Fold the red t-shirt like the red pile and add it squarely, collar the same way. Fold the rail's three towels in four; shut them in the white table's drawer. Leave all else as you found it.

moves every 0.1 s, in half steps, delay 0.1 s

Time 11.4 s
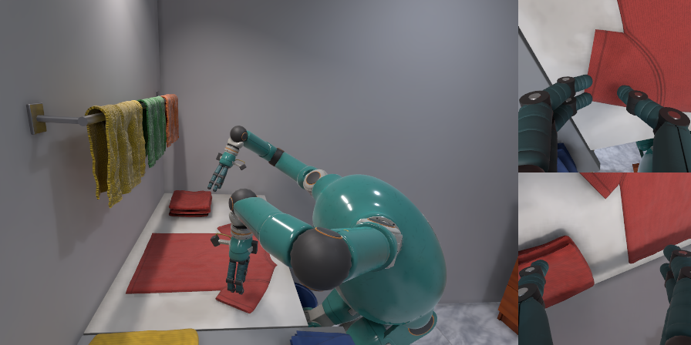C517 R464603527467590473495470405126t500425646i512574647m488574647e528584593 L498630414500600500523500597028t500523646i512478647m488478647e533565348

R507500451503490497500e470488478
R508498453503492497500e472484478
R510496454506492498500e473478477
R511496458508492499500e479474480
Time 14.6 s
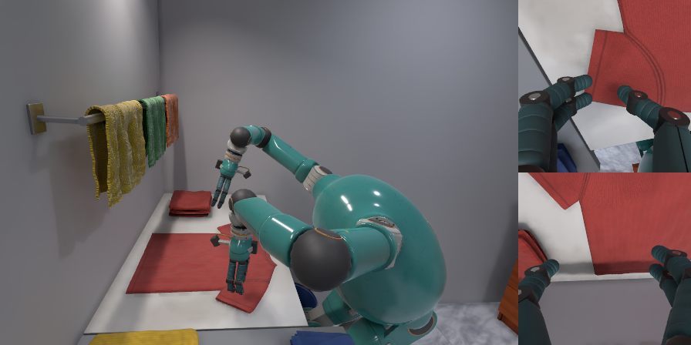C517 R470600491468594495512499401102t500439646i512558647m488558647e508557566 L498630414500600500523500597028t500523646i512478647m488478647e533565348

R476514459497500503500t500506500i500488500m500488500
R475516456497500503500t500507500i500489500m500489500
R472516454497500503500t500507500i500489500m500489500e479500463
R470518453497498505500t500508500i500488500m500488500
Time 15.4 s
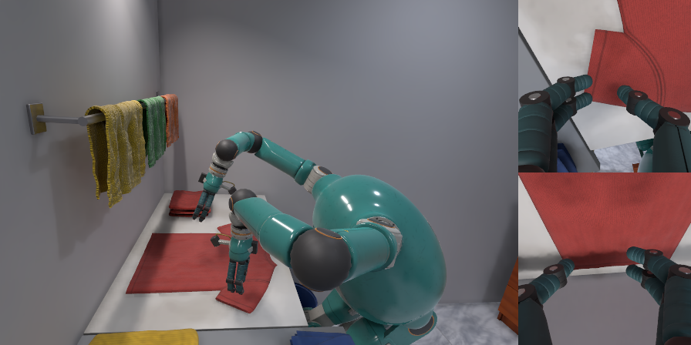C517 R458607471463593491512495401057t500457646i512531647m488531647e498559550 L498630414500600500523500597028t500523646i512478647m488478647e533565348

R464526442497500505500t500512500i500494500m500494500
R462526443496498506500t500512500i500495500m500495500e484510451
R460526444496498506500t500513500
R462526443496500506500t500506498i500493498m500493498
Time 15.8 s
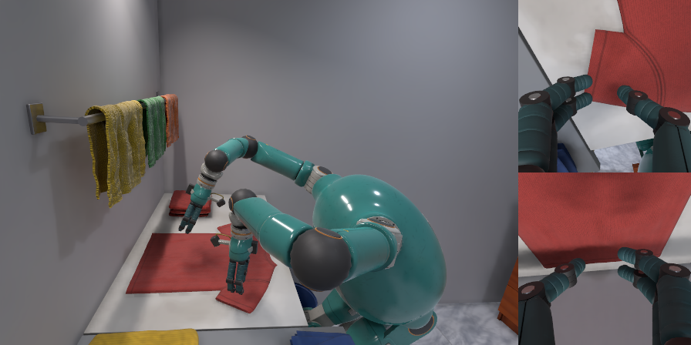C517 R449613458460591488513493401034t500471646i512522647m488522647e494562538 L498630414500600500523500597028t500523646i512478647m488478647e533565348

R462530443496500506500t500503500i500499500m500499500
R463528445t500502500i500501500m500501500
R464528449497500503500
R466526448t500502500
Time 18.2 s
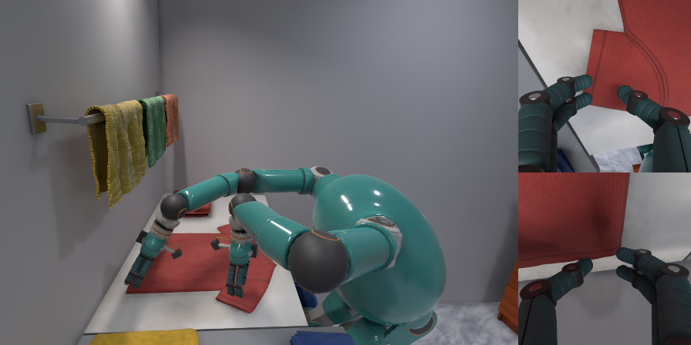C517 R424636421455588483514488402026t500478646i512521647m488521647e494584491 L498634415500600500523500597028t500523646i512478647m488478647e532566348

R500514500 L501522502
R499512498 L500522500
R499512498 L500520500
R500512500 L501518502e497500503
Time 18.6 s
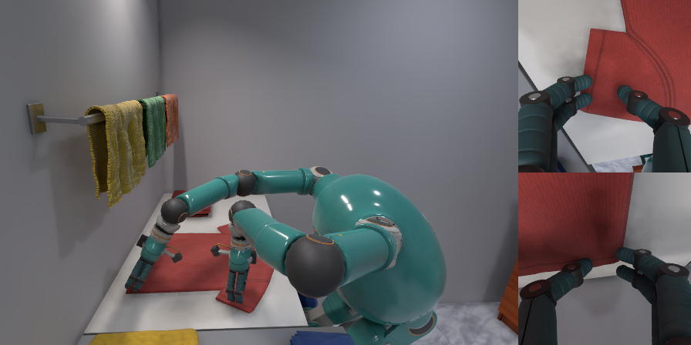C517 R424639421455588483514488402026t500478646i512521647m488521647e494586491 L499639415500600500523500597028t500523646i512478647m488478647e531568348

R500510500e501500502 L501516502
R500508500e502494499 L501512502
R500510500
hold
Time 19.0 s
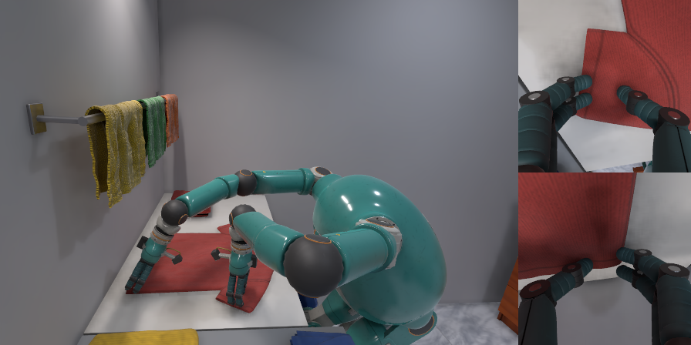C517 R424640421455588483514488402026t500478645i512521646m488521647e494585491 L499641415499600500523500597027t500523646i512478647m488478647e530569349

hold
R500508500t500504500i500495500m500495500 L499506503t500495500i500505500m500505500
R501508502 L499504504
R499508504t500504500m500495500 L501504504t500495500m500505500
R498508507t500505500i500495500m500495500 L501504504t500495500i500505500m500505500
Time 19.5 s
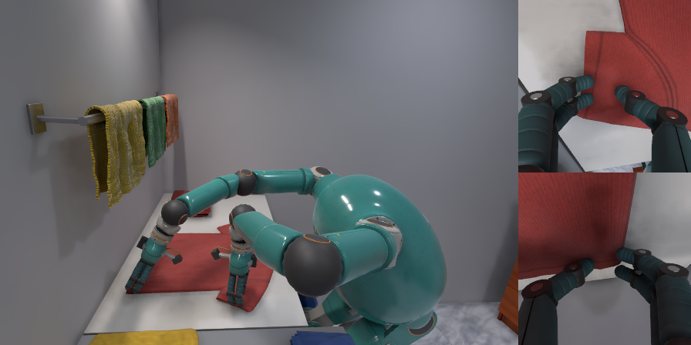C517 R424640421455587482514487402022t500481645i512521647m488518647e494585491 L499641416499600500523500597021t500520645i512481646m488481647e530568349

R499508509i500494500m500495500 L501504504t500495500i500505500m500505500
R499506509t500505500m500495500 L499504504t500495500m500505500
R499506509t500505500i500493499m500495500 L499504504t500495500i500504500m500505500
R498506507t500505500i500492499m500495500 L501504504t500495500i500504500m500505500
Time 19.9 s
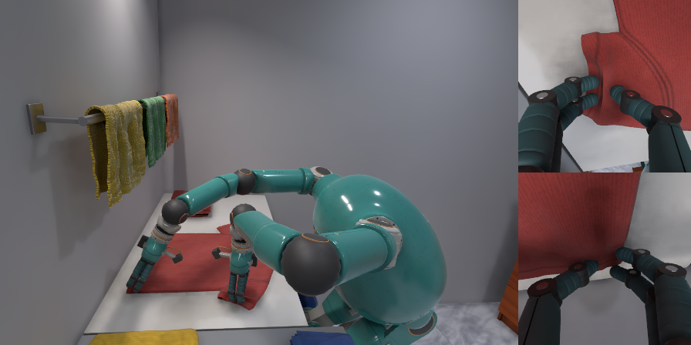C517 R424640422455588482514487402014t500486645i512520648m488512647e494585493 L499641417499600500523500597011t500514645i512486646m488486646e529568349

R498506507t500505500m500495500 L501504504t500495500i500504500m500505500
R498506507t500505500i500493499m500495500 L501504504t500495500i500504500m500505500
R498506507t500505500i500493499m500495500 Lt500495500i500504500m500505500
Rt500505500m500494500 Lt500495500i500504500m500505500
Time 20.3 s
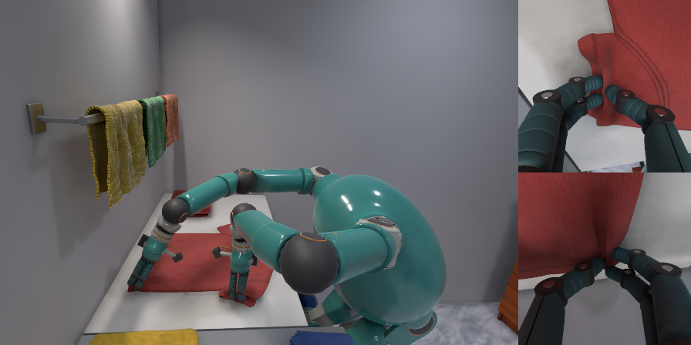C517 R424640423455588482514487402003t500492645i512515647m488507647e493585494 L499641418499600500523500597001t500509646i512490646m488491647e528568350

Rt500505500i500494500m500494500 L500504500t500499500i500505500m500506500
Rt500505500i500494500 Li500505500m500506499
Ri500494500 Li500506500m500504499
Ri500493499 Li500507499m500502499
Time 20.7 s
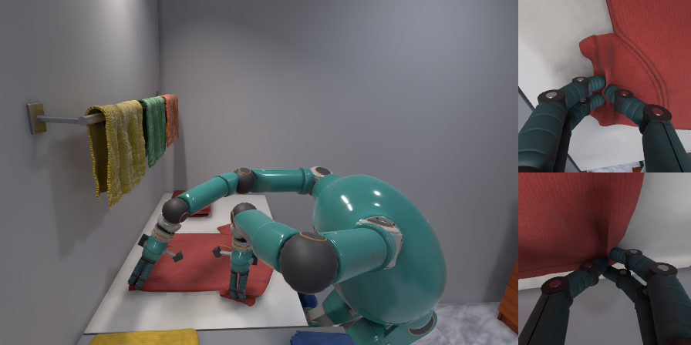C517 R424639423455588482514487402000t500496646i512512648m488503648e493585494 L499641418499600500523500597000t500509647i512493647m488494648e528568350

Ri500492499 Lt500492496i500506497m500507497
Ri500492499 Lt500481491i500513493m500515493
Ri500491499 Lt500472483i500520488m500522488
Ri500491498 Lt500470482i500522488m500523487
Rt500504498i500494498m500495498
Rt500515492i500486493m500487493 Li500521488
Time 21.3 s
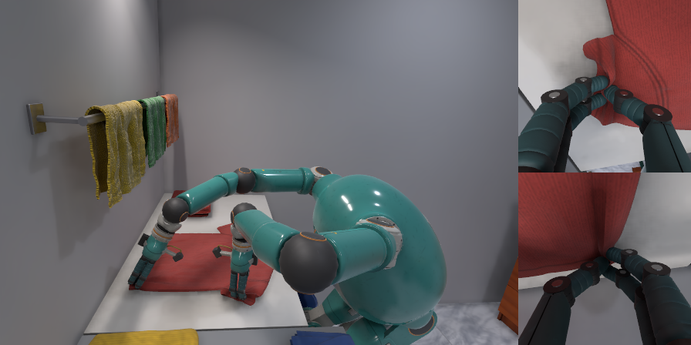C517 R424639423455588482514487402000t500496647i512509649m488503648e493584494 L499641418499600500523500597000t500507646i512496647m488495647e528568350

Rt500524485i500478489m500480489
R497506505t500529480i500474485m500476485 L499496503497498499500
R497502505500500500500i500474486m500477486 L499490504497496499500
R497498505 L498484507497496499500
R497494503t500526482 L498480507497496499500
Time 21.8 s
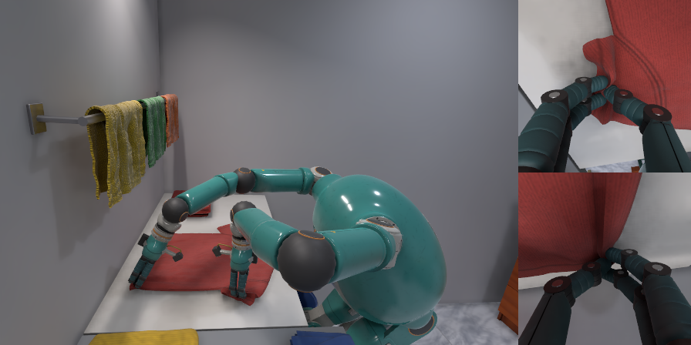C517 R424639423455588482514487402000t500499645i512508648m488500646e493584495 L499640418500600499522501598000t500507646i512496647m488495647e528568351

R499490503t500524485i500476488m500481489 L499478509496494501500
R499490503t500518489i500481491m500485492 L499478511496492501500
R497490505498500501500t500513494i500486494m500490495 L499478515496492499500
R499490504497498499500t500512494 L497476518496492499500
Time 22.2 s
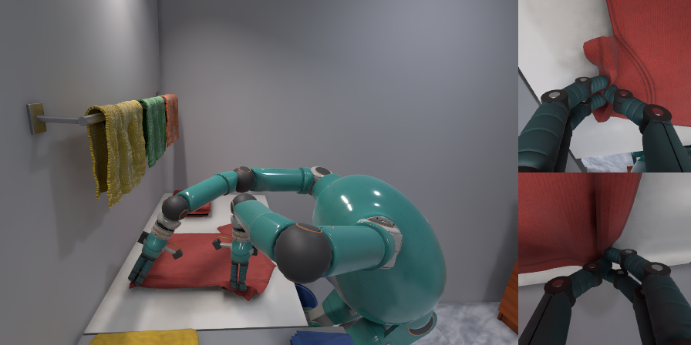C517 R423638424455587482514487402000t500500644i512508648m488500646e493583495 L499635420500600497517503598000t500507646i512496647m488495647e526566353

R500490506497498499500 L496474520494492502500
R499490509 L495476523495490504500
R498490513496500499500 L496476525497488503500
R500492513 L496478527497488503500
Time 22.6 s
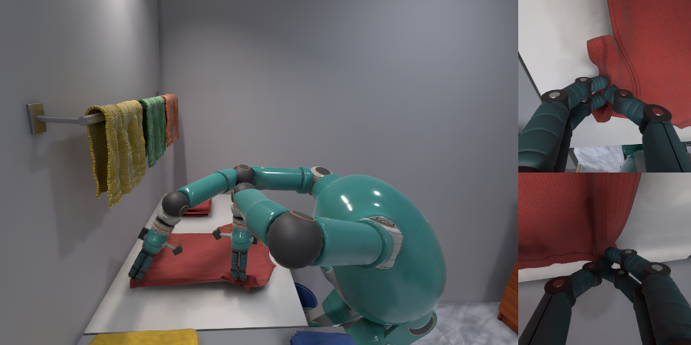C517 R423635425456587480515485402000t500499645i512508648m488501647e492582498 L498630425499600493511507599000t500507646i512496647m488495647e523562359

R498494513497500499500 L495480529495488504500e485476537
R500496513497498499500 L495484529495488504500
R498496513496498499500 L497486528495490504500
R497498511 L497490528495490504500
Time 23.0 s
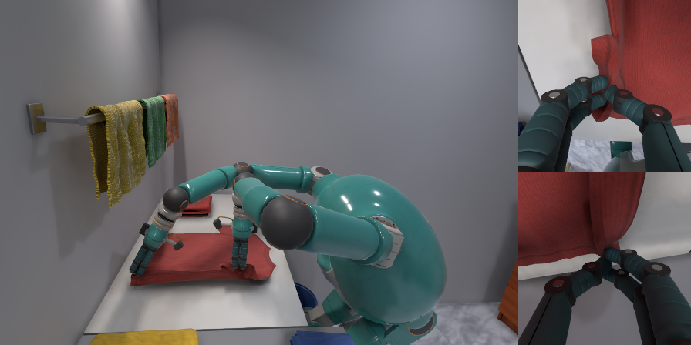C517 R423634428456587477516483403000t500499645i512508648m488501647e490581503 L497625431497599489501511599000t500507646i512496647m488495647e520558366

R499498511498500501500 L496492527496490506500
R499498511497500499500 L497494524496492506500
R499496509497500499500 L499494522495494504500
R499498509 L499496522495494504500
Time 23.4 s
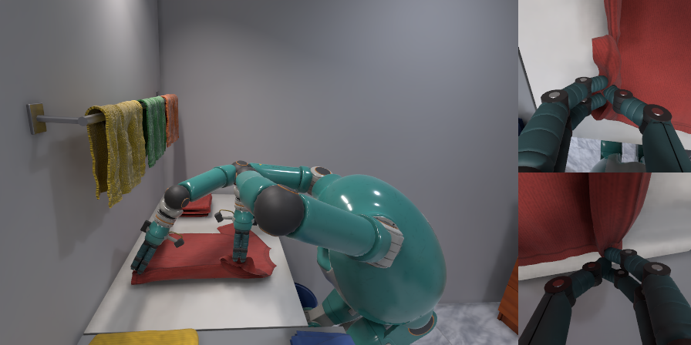C517 R423633430457587475516480403000t500499645i512508648m488501647e490581507 L496623436495599485494514599000t500507646i512496647m488495647e516556373

R499500509498498501500 L498498520497494503500t500472482
R498500507 L497498518497494503500
R499500504497500499500
L499500503
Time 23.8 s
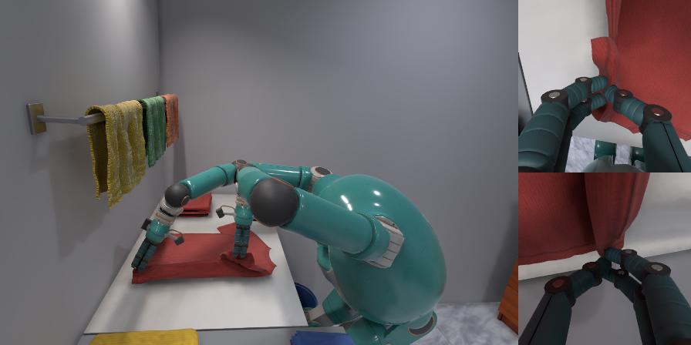C517 R422633432457586474517479404000t500499645i512508648m488501647e489581509 L496623441493598482489517598000t500507646i512496647m488495647e514554379

R500500500500500500500
hold
hold
hold
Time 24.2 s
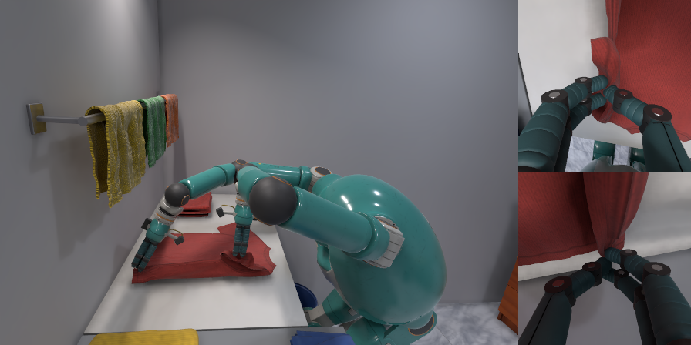C517 R422633432457586473516478404000t500499645i512508648m488501647e489581510 L496623441493598482488517598000t500507646i512496647m488495647e514554379

hold
R499500504497500499500 L499500509498496501500
R499500509496498499500 L499500515497494503500
R498502513493498498500 L498502520496494506500
R499502511493498498500 L497502522496494506500
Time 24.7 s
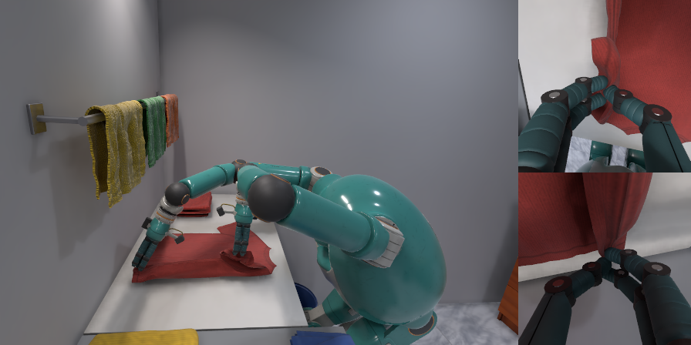C517 R422633434458586471517476404000t500499645i512508648m488501647e489582512 L495623443492598480485519597000t500507646i512496647m488495647e513554381

R497500511493498498500 L497504524493494504500
R498500513491498497500 L497506524494494506500
R497502516491498497500 L496506527494492506500
R497502516491498497500 L495506529492490507500e494492551
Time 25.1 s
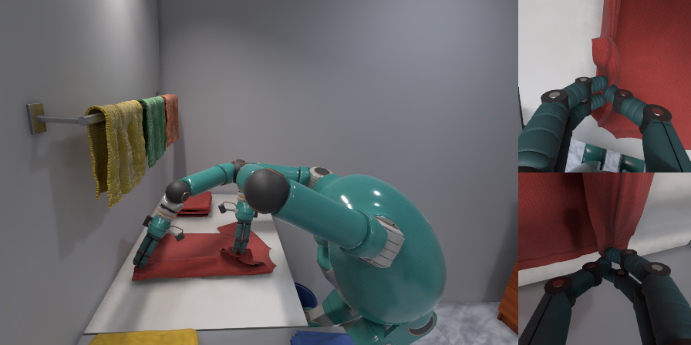C517 R422633436460585465518470406000t500499645i512508648m488501647e488583517 L495624448489596475480523595000t500507646i512496647m488495647e511553389

R499502515489496497500 L496508531492490507500e495492554
R499504517488496496500 L497510530492492509500
R497504518488496496500 L497514530492492509500
R497504516489496497500 L497516528492492507500
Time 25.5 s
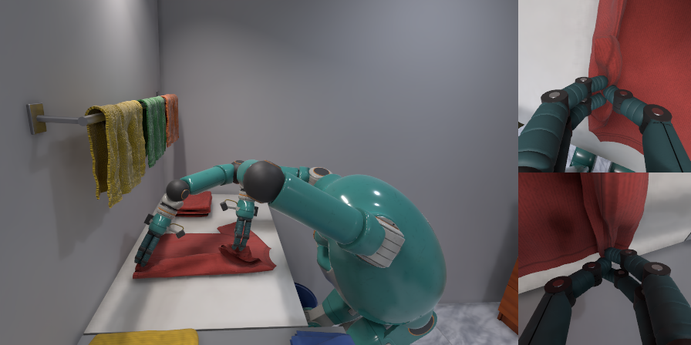C517 R421633440463583457519462410000t500499645i512508648m488501647e488585524 L494626455486594468472527592000t500507646i512496647m488495647e510552400

R499508515489498497500 L496516527494494506500
R498508513491498497500 L496516527494494506500
R499506511491498497500 L497518524494494506500
R498506513491498497500 L498518520496494506500
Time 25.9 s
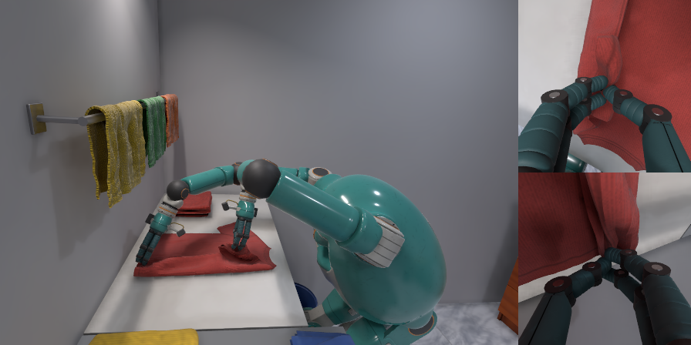C517 R421635443466580450520454413000t500499645i512508648m488501647e488589530 L493629461483591462466531589000t500507646i512496647m488495647e509554410

R497506511491498497500 L499518517496496506500
R498506507493498498500 L499516515495496504500
R499508509495498497500 L498514513495496504500
R500504506495498497500 L497514511497496503500
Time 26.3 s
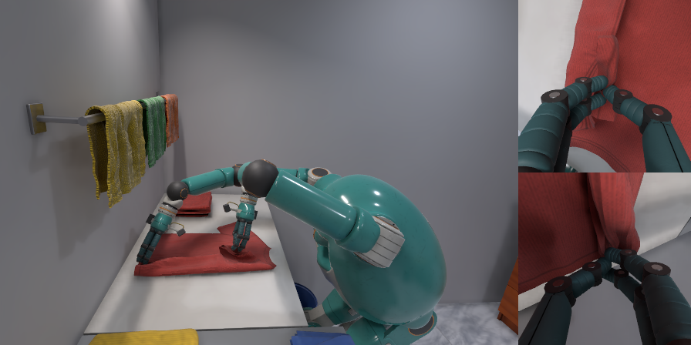C517 R421636445468577445520449417000t500499645i512508648m488501647e488592533 L492633464482589458461533586000t500507646i512496647m488495647e508556418

R499502504
L501502502
hold
hold
hold
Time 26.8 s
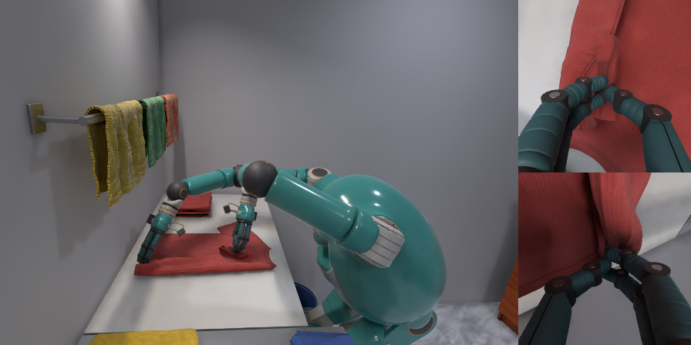C517 R420636446469576443520447418000t500499645i512508648m488501647e488593535 L492634465481588457460533585000t500507646i512496647m488495647e508557420

Rt500512494
Rt500504497i500493496m500497497 L499498498t500482489i500512493m500514492
R500498500t500489500i500505498m500511499 Lt500501497i500495498m500497498
Rt500484500i500516500m500514499 L499498498t500514500i500484500m500484500
R501496502t500479501i500517500m500519500 L499496498t500517501i500482501m500482500
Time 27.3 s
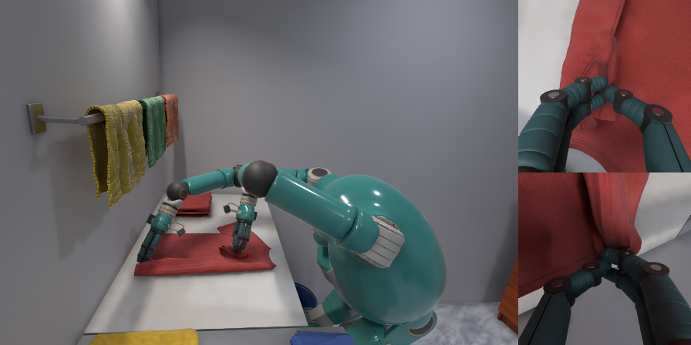C517 R420636446469576443520447418000t500498644i512505646m488503646e488593535 L492634465481588457460533585000t500507645i512495646m488495646e508557420

Ri500512501m500514501 L501496497t500515501i500485501
L501498497t500506500i500493500m500493500
R500498500 L499498498i500498500m500498500
L499498498
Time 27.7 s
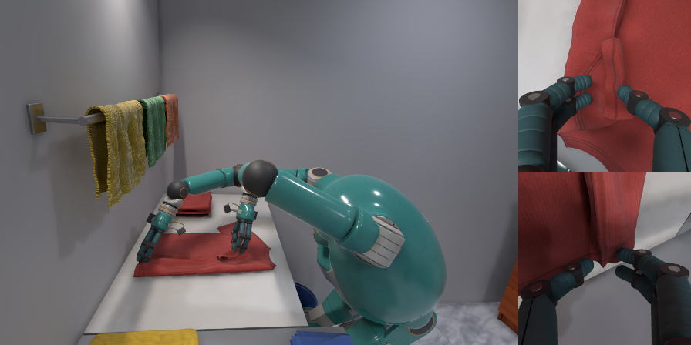C517 R421636446469576443520447418026t500478645i512521647m488521646e488593535 L492634465481588457460533585029t500524645i512478646m488478646e508557420

R501496502 L499496498
R500488506503500501500 L500486500502502499500
R501478508505502503500e502476506 L499476504505504496500
R503474509507502502500 L500470506509506495500
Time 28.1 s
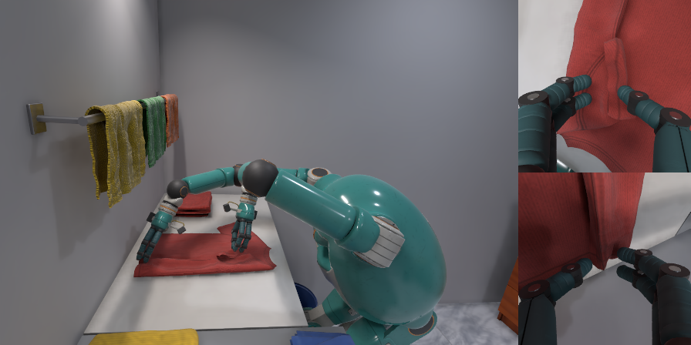C517 R421634446469577444521448417028t500477645i512522647m488521646e488592535 L492632465481589457460533586029t500524645i512477646m488478646e508556419

R504470511509502501500 L500466506509506495500
R505468515511502501500 L499466504509508495500
R506464519513502500500 L500464500511510494500
R509464520515502501500 L501462497513510496500
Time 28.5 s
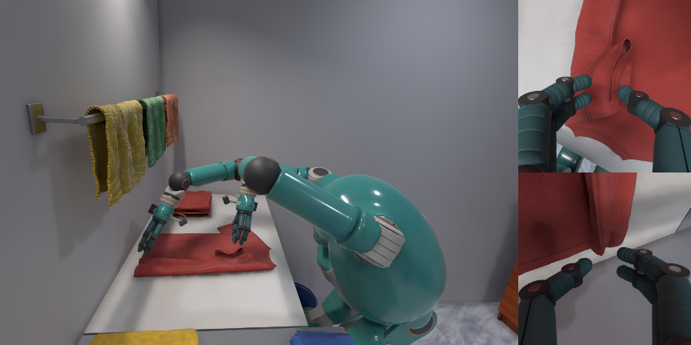C517 R421628449467580449520453414028t500477645i512522647m488521646e489586536 L492625466483592464466528590029t500524645i512477646m488478646e509553415

R509462522517504501500 L499460498513510496500
R511462526518504498500 L499462496513512494500
R513464525516502499500 L501464496513512494500e508486466
R514468525516502499500 L500468494511512494500e508488468
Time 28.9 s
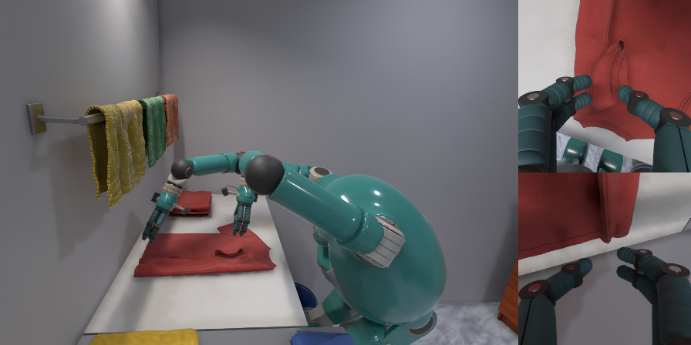C517 R423620455466585460518465408028t500477645i512522647m488521646e489578536 L492616466484595475475520595029t500524645i512477646m488478646e510550407

R514470525515504499500 L500472494511510494500e507492470
R512474523512502498500 L500478494509508495500e505496471
R511478522512502498500 L500482494509508497500
R511482520510502499500 L500486494508508497500
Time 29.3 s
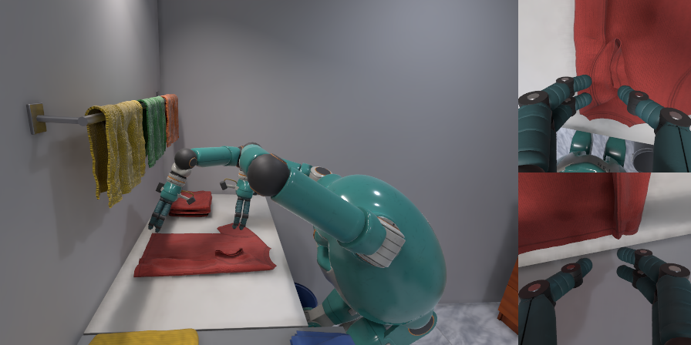C517 R426613460466589470516474405028t500477645i512522647m488521646e491572537 L492610465486598484483513598029t500524645i512477646m488478646e512548400

R509484516508502499500 L502488493505506496500
R508490510506500500500 L501494496503504497500
L499498498
hold
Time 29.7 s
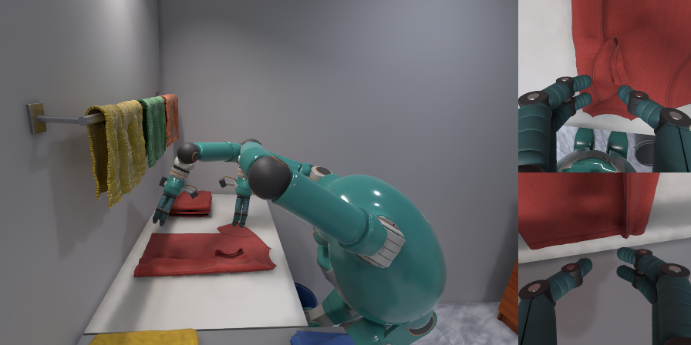C517 R429610464466591476515481403028t500477645i512522647m488521646e491569537 L493608463487599490488509599029t500524645i512477646m488478646e512548396

hold
R504500511t500501500i500498500m500499500e503492509 L500510494
R508500525503502497500t500507498i500494498m500494498 L499522485497498497500
R510498530t500502499i500498499m500498499 L500530481494498494500
